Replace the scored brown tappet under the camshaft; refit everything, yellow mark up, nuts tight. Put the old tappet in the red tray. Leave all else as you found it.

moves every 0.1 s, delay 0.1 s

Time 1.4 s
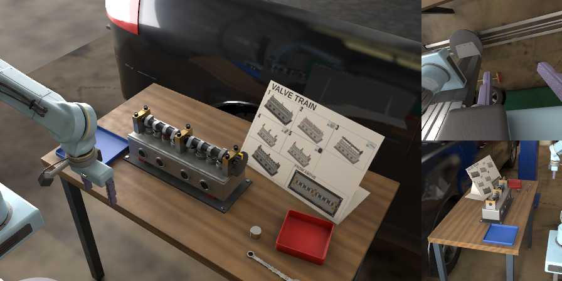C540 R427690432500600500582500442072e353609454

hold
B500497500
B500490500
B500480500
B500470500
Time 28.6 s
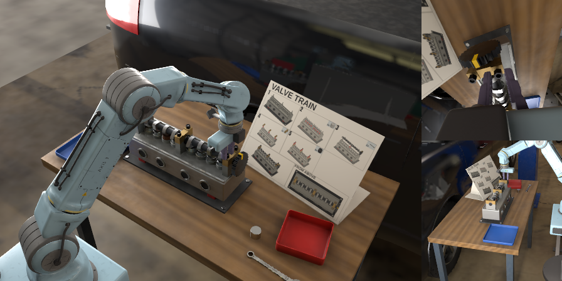C540 R514714490500600500420500440021e456628443

R502500495501556500500
R500500495500554500500
R498500496500555500500
R498500495500555500500
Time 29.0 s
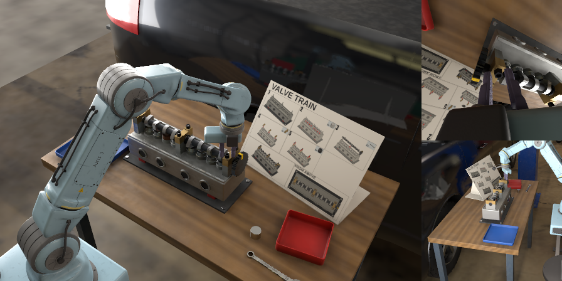C540 R514714489500600500400500510021e453628447

R498500495501556500500
R497500497501548500500e491499507
R497500501500531500500
R497500502500515500500
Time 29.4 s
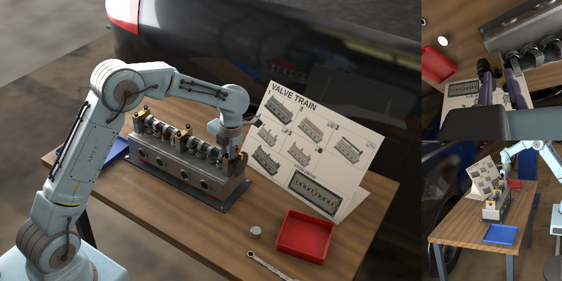C540 R513714487500600500442500581021e448628452

R498500501500506500500
hold
hold
hold
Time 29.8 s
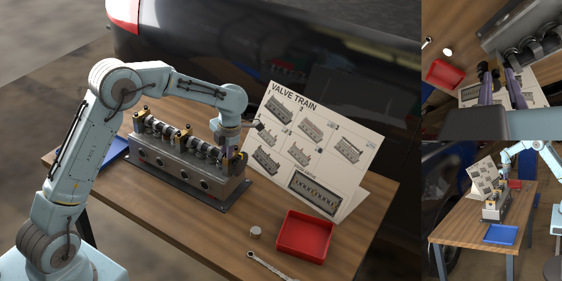C540 R512714487500600500449500586021e447628452

hold
R500500501500499500479
hold
hold
hold
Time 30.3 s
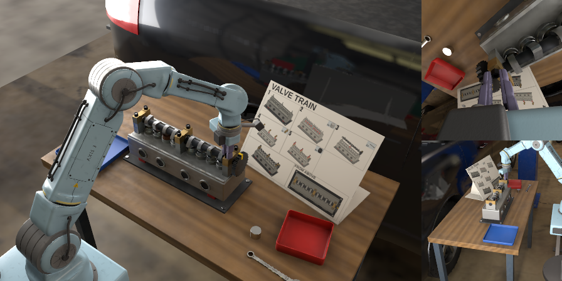C540 R512714487500600500449500586013e447628452

hold
hold
R501501499500498500500
R501501500500479500500
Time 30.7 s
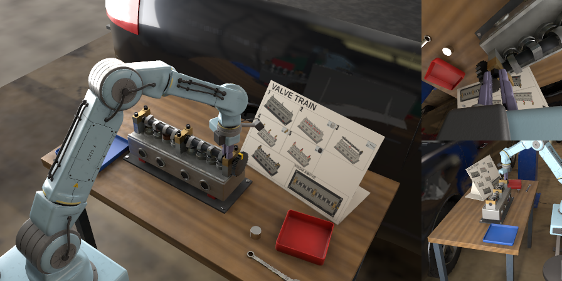C540 R512714488500600500447500585012e447628452

R502500501500456500500
R502500502500444500500
R502500502500442500500e512500486
R502500502499443500500
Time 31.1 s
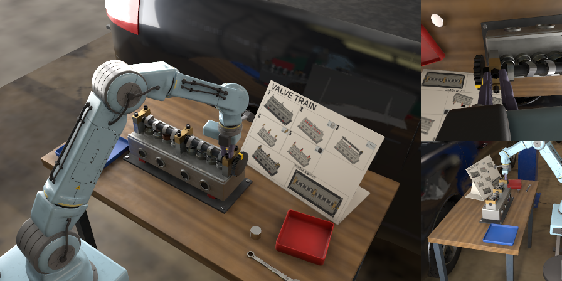C540 R513713488500600500407500536012e450627449

R501500502499443500500
R500500502500442500500
R500500502500442500500
R500500502499443500500e511501487
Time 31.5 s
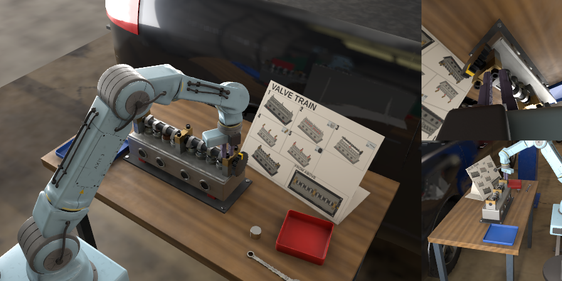C540 R513713490500600500418500443012e455628443

R499500501500445499500
R499500501500445500500
R499500500499445500500
R499500499500446499500
